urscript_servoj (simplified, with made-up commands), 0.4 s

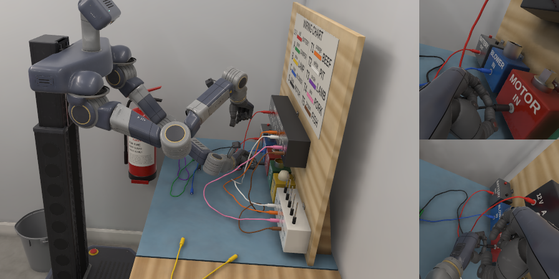R joints 13 83 -54 67 79 -86 -19, 564 6 229, -2 -3 -100, 39 92 -4, 10, tips 17 29 106, 17 65 108, 7 44 74, -10 41 66, -21 40 59. L joints -22 51 -45 37 139 92 -15, 670 54 47, 88 15 -45, 8 -98 -18, 0, tips 17 -37 107, 19 -52 109, 6 -45 63, -10 -43 56, -22 -42 51. Torso joints 560. Base. Camera 465 -1362 786, 0 91 -41, 100 3 7
right: servoj([0.2311, 1.4446, -0.9486, 1.1658, 1.3841, -1.5008, -0.3326])
right: rq_move(227)
right: set_thumb([0.017, 0.029, 0.106])
right: set_index([0.017, 0.065, 0.108])
right: set_middle([0.007, 0.044, 0.074])
right: set_ring([-0.010, 0.041, 0.066])
right: set_little([-0.021, 0.040, 0.059])
left: servoj([-0.3787, 0.8935, -0.7799, 0.6541, 2.4264, 1.6121, -0.2623])
left: rq_move(255)
left: set_thumb([0.017, -0.037, 0.107])
left: set_index([0.019, -0.052, 0.109])
left: set_middle([0.006, -0.045, 0.063])
left: set_ring([-0.010, -0.043, 0.056])
left: set_little([-0.022, -0.042, 0.051])
set_torso([0.560])
set_base([0.000, 0.000, 0.0000])

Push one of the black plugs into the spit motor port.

right: servoj([0.2294, 1.4445, -0.9489, 1.1596, 1.3843, -1.4997, -0.3368])
right: rq_move(228)
right: set_index([0.018, 0.065, 0.108])
left: servoj([-0.3926, 0.9192, -0.7703, 0.5969, 2.4310, 1.5813, -0.2472])
left: set_thumb([0.020, -0.056, 0.094])
left: set_index([0.023, -0.035, 0.095])
left: set_middle([0.006, -0.045, 0.062])
left: set_ring([-0.010, -0.044, 0.055])
left: set_little([-0.022, -0.042, 0.050])
